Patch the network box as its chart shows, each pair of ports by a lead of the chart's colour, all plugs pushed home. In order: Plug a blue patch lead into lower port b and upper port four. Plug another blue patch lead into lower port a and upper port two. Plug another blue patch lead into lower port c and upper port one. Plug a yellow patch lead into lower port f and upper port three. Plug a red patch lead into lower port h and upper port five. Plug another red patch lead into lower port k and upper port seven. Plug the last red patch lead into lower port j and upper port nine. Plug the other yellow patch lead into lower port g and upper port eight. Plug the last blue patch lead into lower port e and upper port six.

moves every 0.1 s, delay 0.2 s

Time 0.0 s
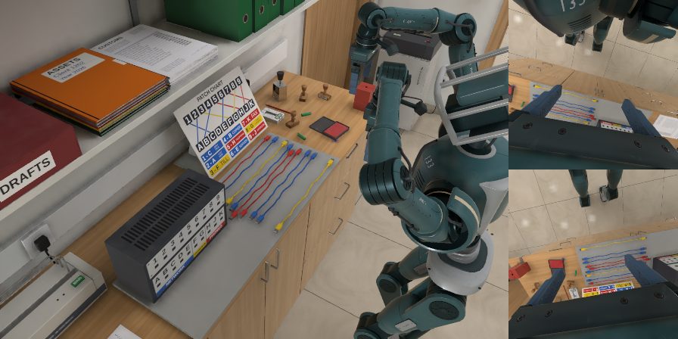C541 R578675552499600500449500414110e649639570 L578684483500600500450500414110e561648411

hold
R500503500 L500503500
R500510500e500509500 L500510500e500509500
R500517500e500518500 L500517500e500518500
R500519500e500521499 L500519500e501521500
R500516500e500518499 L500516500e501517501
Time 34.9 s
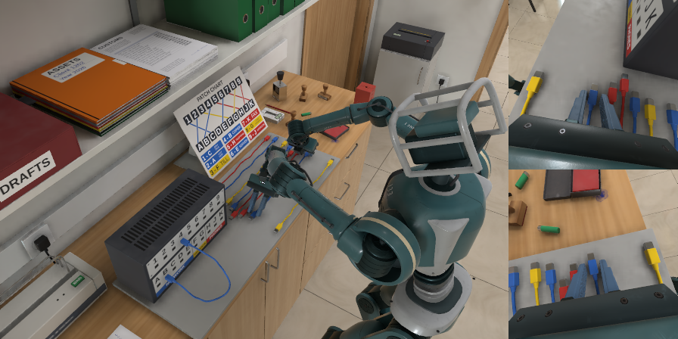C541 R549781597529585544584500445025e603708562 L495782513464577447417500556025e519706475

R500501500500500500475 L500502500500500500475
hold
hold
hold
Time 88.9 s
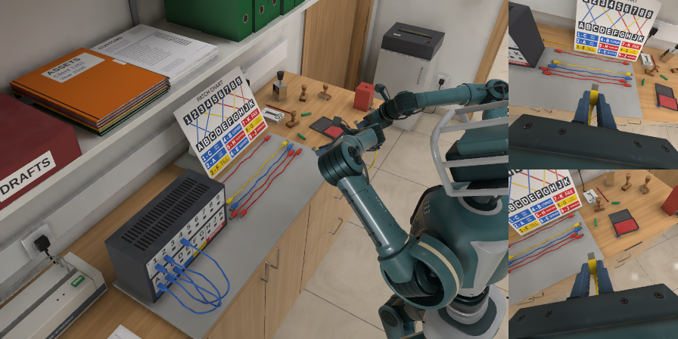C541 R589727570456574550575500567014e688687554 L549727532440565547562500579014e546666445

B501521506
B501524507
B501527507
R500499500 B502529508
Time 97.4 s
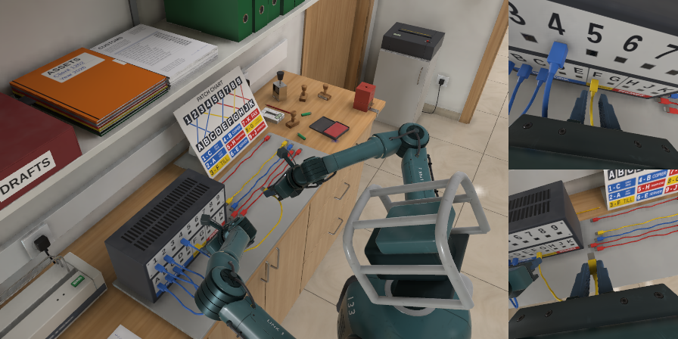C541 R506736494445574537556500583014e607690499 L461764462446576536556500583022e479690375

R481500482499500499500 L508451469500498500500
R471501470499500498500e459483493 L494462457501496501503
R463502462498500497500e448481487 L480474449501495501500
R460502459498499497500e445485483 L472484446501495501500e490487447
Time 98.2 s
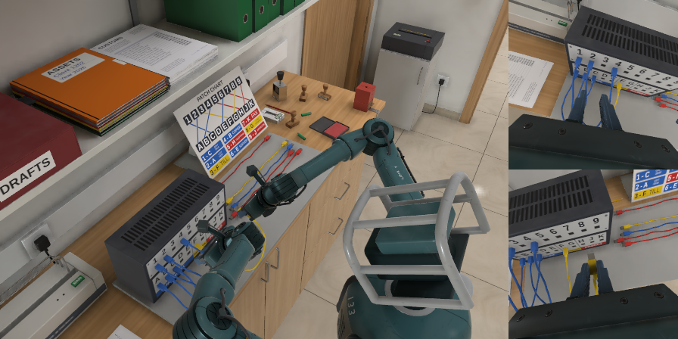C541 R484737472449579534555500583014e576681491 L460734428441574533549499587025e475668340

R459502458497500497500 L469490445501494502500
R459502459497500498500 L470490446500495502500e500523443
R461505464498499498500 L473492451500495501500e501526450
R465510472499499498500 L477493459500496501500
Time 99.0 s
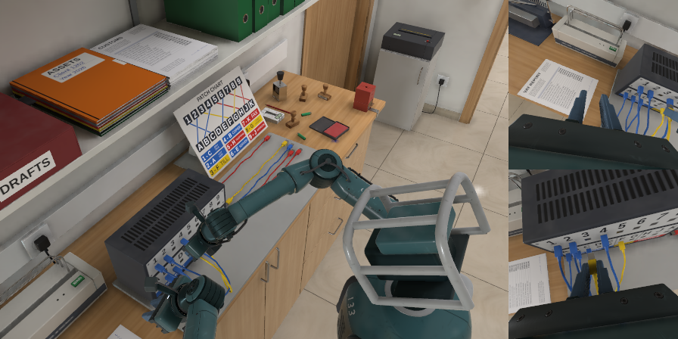C541 R450743441455585529554500584014e539687463 L436726386434570527537499593025e476680297

R493504505
R497501503500500500500
R499500502
hold
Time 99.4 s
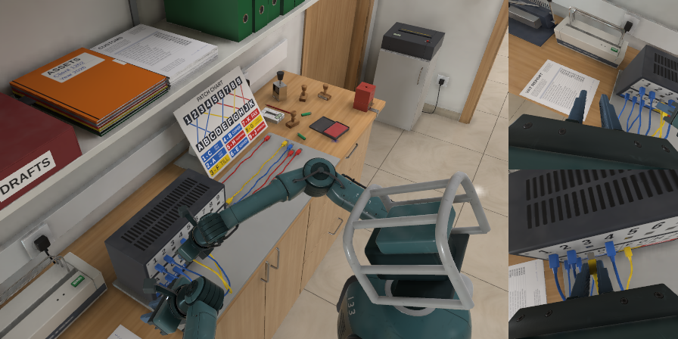C541 R445748443455584528554501584014e537692461 L436726386433570526536500593025e476680296

hold
R499500500
R498500502
R497500503
R496500503
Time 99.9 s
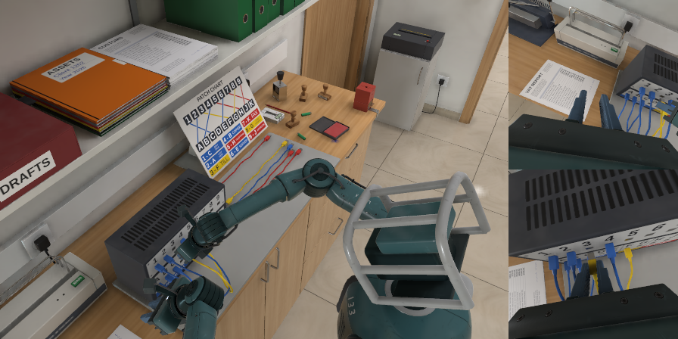C541 R445748444455584528554501584014e536692461 L436726386433570526536500593025e476680296

R495500503
R495500503
R496500503
R495500504
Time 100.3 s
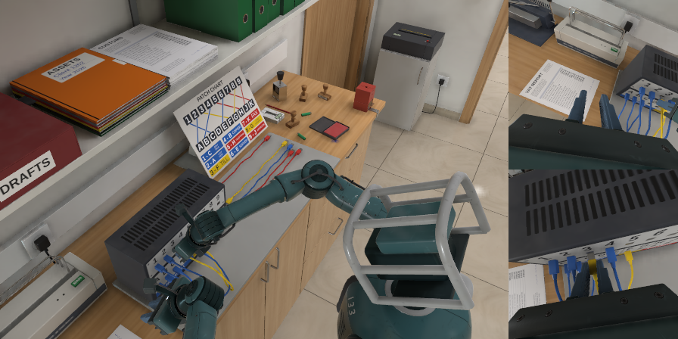C541 R443748445455585528554501584014e536693461 L436726386433570526536500593025e476680296

R494500505
R494500505
R494500506
R492500507
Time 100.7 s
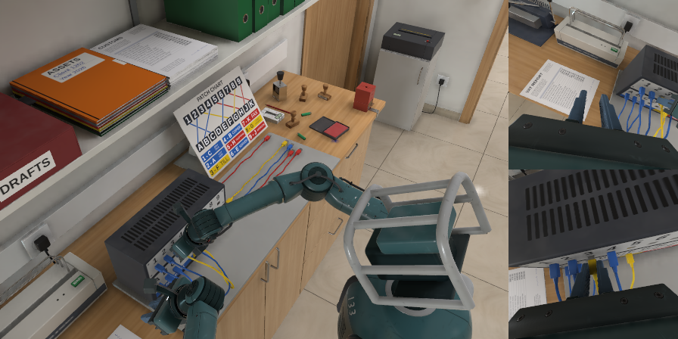C541 R441748446455585528554501584014e535694460 L436726386433570526536500593025e476680296

R491500508501501501500
R490500508
hold
hold
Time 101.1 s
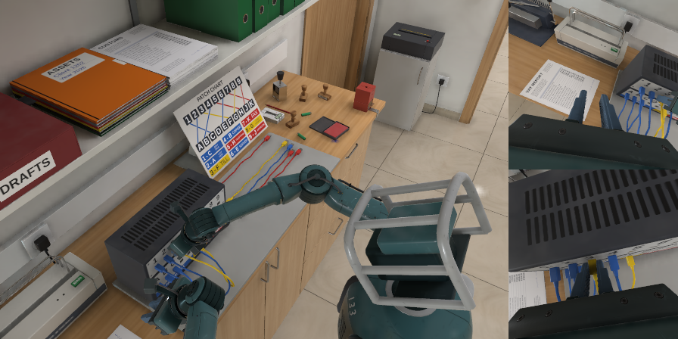C541 R440748447456585528554501584014e534695458 L436725386433570526536500593025e476680296

hold
R495500505
R497500504501500502511
R497500503
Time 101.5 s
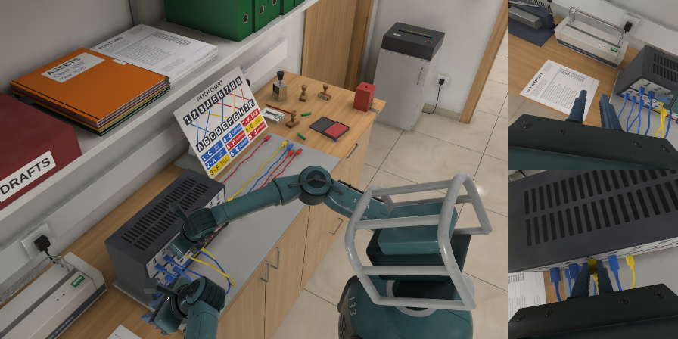C541 R440748447457586528554500584014e534695458 L436725386433570526536500593025e476680296

R499501501
hold
R500499500
R504490497 L500500500500497500500
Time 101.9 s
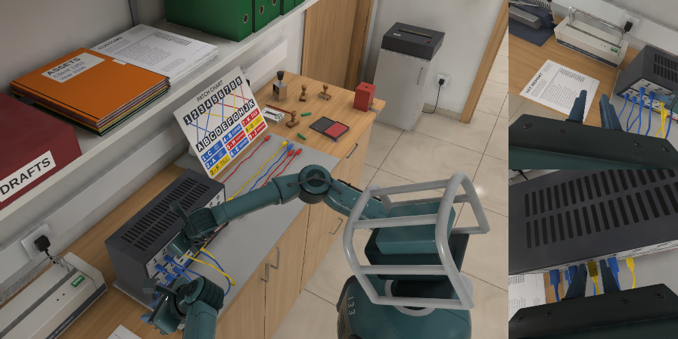C541 R440748448455585529554500584025e534695458 L436726386433570526536500593025e476680296

R511479494 L500500500500494500500
R520467492500502501500 L501500501499491500500
R528462495500506500500 L502500503499488499500
R537467507500512500500 L504500507499485497500
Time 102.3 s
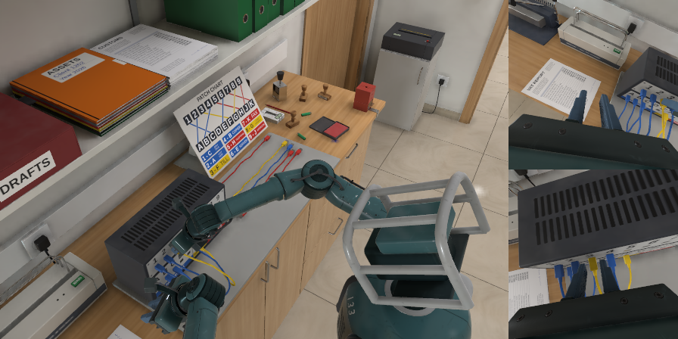C541 R443742446455585529555500584025e536691460 L436726386432570522530500595025e475679298

R545478520500519500500 L506501511499484495500
R549488531500524500500e526478518 L508501515499485493500
R550494536500527499500 L509501515500485492500
R550496537500528499500 L509501515500485493500
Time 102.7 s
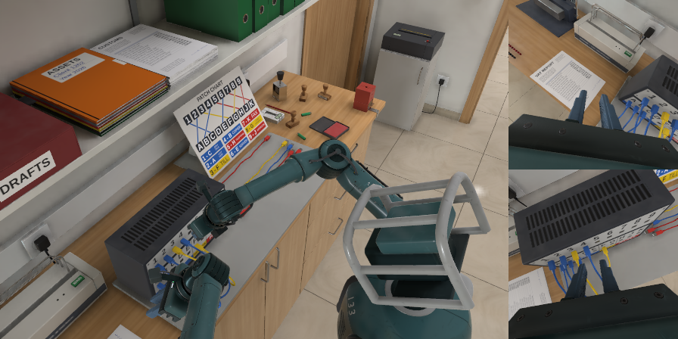C541 R460729451461584538572501570025e545680466 L438726390433574505508500600025e474674310

R549497537501527499500 L508501515500486493500
R547498536501526499500 L508501515501487493500
R543497533501524499500 L508500514501487494500
R534498526500519499500 L506501510501490495500
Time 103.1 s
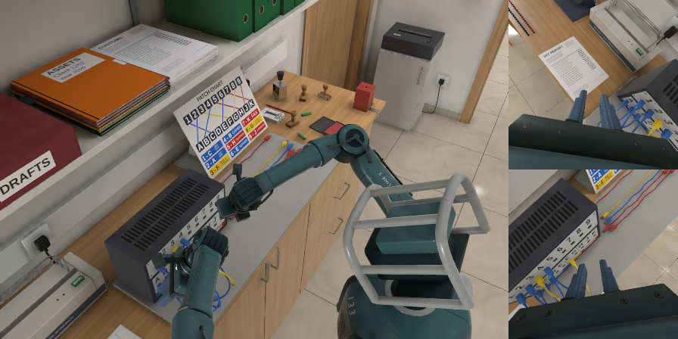C541 R482727467479584551593501536025e557674474 L442726396442581492486500599025e473670324

R522499517500513499500 L504501506501494497500
R511500508 L501500503500497498500
R503500502500502500500
R500500500500501500500 L500500500
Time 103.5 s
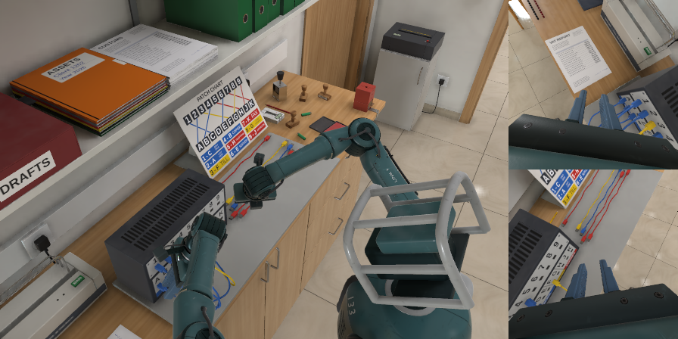C541 R494726476493584554599500512025e565673480 L444727400449585485472500596025e473670333

R500500500
R500500500
B500498500
B501496500
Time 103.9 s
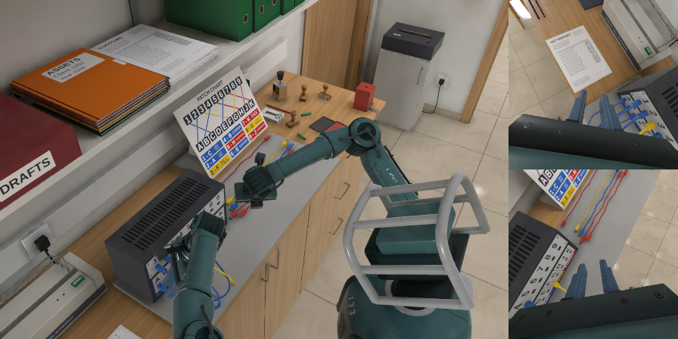C541 R495726477493584554599500511025e565672480 L444727400450585485472501596025e473670334

B502494500
B503491500
B504488500
B505485500
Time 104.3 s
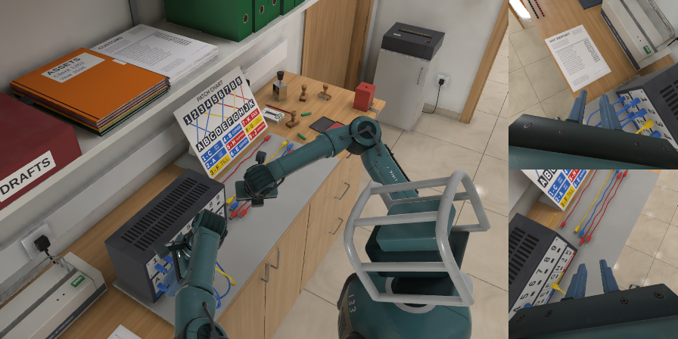C541 R495726479494584554599500511025e566672481 L445727402450585485472501596025e474670335

B505483500
B506481500
B506479500
B507477500
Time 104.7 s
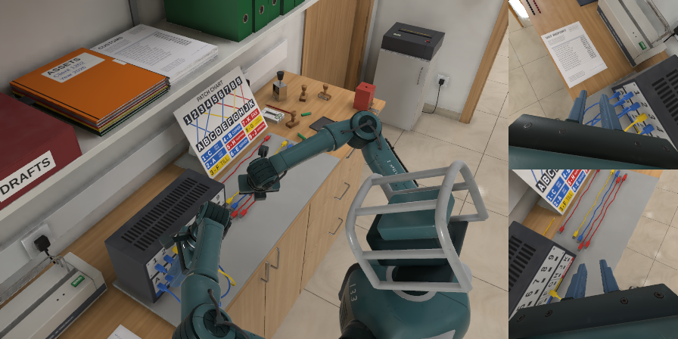C541 R497726485494584554599500511025e568672488 L447727409450585485472501596025e475670341

B508474500
B509472500
B509470500
B509469500
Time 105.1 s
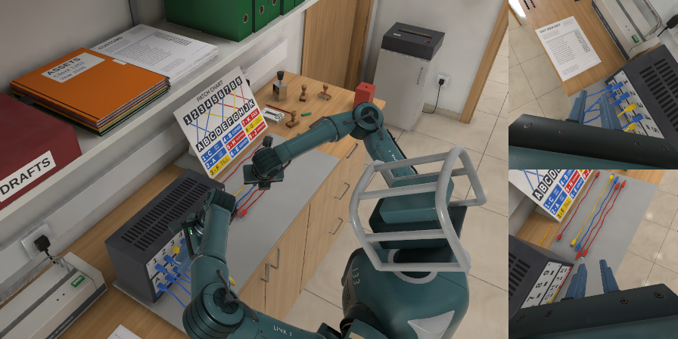C541 R501726496494584555599500511025e571672498 L450727420450585485472501596025e479670352

B510467500
B511466500
B511465500
B511463500
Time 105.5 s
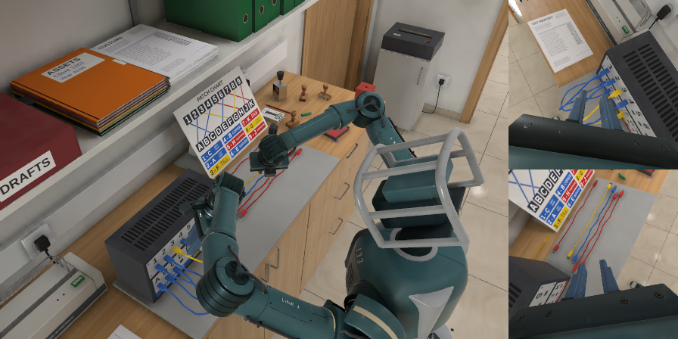C541 R505726510493584555599500511025e575672512 L454726434450585485472501596025e483670366

B511463500
B511462500
B512462500
B512462500
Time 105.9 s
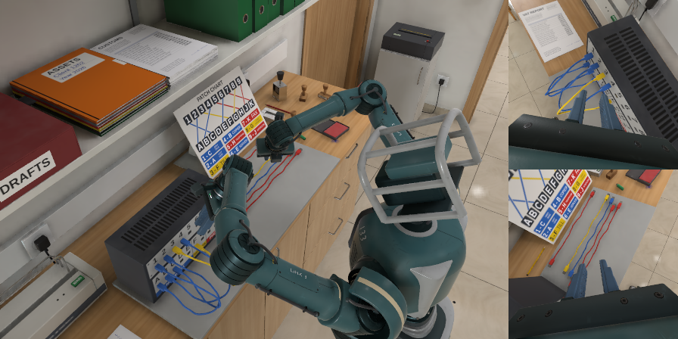C541 R510726527493584554599500511025e580672528 L459726451449585485472501596025e488670382

B512461500
B512460500
B512461500
B512462500
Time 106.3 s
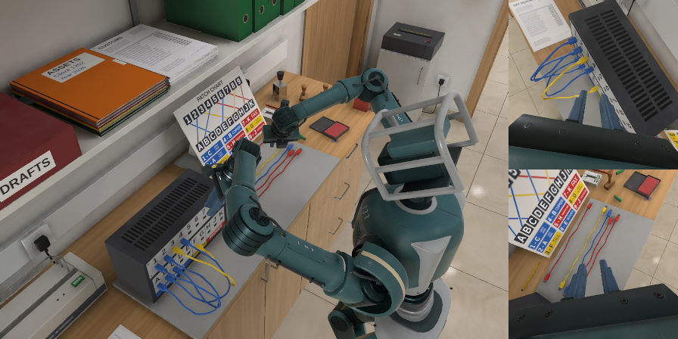C541 R515726544494584554599500511025e585672545 L464727468450585485472501596025e493670399

B511463500
B511463500
B511463500
B511465500
